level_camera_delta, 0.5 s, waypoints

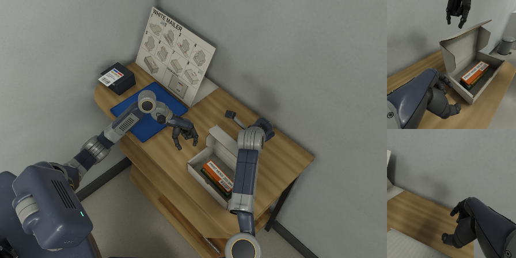R 207 949 687, -14 93 34, 73 -13 67, 30, tips 15 15 124, 15 78 125, 6 44 75, -10 40 66, -21 39 60. L -26 1065 713, 14 88 -45, -96 0 -30, 27, tips 15 -17 124, 15 -76 125, 6 -43 75, -10 -40 66, -21 -39 59. Base. Camera 2019, 0 80 60, 100 0 0

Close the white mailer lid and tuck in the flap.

R489503511500500500500t500501499i500500500m500500500r500500500l501500498 L500500500499499499501t500499500i500501500m500500501r500500500l500500500 B499500500
